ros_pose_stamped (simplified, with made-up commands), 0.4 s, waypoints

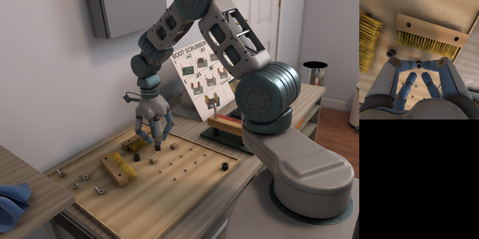R 589 -101 58, 0 0 -100, -54 -84 0, 25, tips 0 -22 157, 22 0 157, 0 22 157, -22 0 157. Base. Camera -45 499 584, 58 -67 -47, -78 -62 -8
pose: {position: {x: 0.5885, y: -0.1008, z: 0.0578}, orientation: {x: -0.959, y: 0.284, z: 0.000, w: 0.002}}
gripper: {position: 0.0250}
thumb: {thumb_x: 0.0000, thumb_y: -0.0222, thumb_z: 0.1573}
index: {index_x: 0.0218, index_y: 0.0000, index_z: 0.1570}
middle: {middle_x: 0.0000, middle_y: 0.0219, middle_z: 0.1570}
ring: {ring_x: -0.0217, ring_y: 0.0000, ring_z: 0.1569}
base: {forward: 0.0000, left: 0.0000, turn_left: 0.000}

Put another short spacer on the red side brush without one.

pose: {position: {x: 0.5876, y: -0.1013, z: 0.0273}, orientation: {x: -0.959, y: 0.284, z: -0.001, w: -0.002}}
gripper: {position: 0.0304}
thumb: {thumb_x: 0.0000, thumb_y: -0.0242, thumb_z: 0.1573}
index: {index_x: 0.0248, index_y: 0.0000, index_z: 0.1570}
middle: {middle_x: 0.0000, middle_y: 0.0249, middle_z: 0.1570}
ring: {ring_x: -0.0247, ring_y: 0.0000, ring_z: 0.1569}
